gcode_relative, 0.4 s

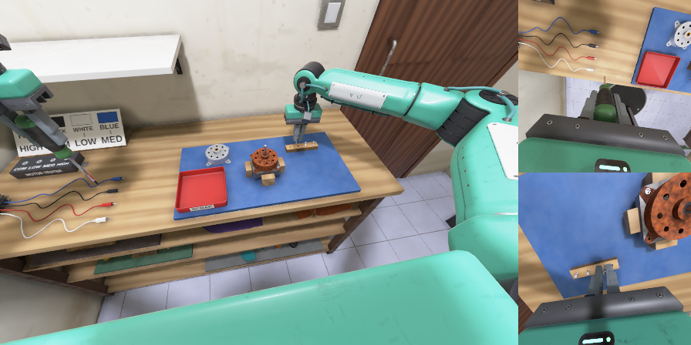R 640 -247 101, -1 0 -100, 9 100 0, 8. L 493 348 302, 0 0 -100, -2 -100 0, 29. Base. Head -10 50. Camera 131 -13 548, 63 -11 -77, -17 -98 0

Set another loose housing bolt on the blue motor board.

T1 G91 G1 X15.3 Y-14.7 Z-14.2 A0.1 B-0.1 C3.7 S0.0
T2 G91 G1 X-0.1 Y-0.3 Z0.1 A0.0 B0.0 C0.0 S0.0
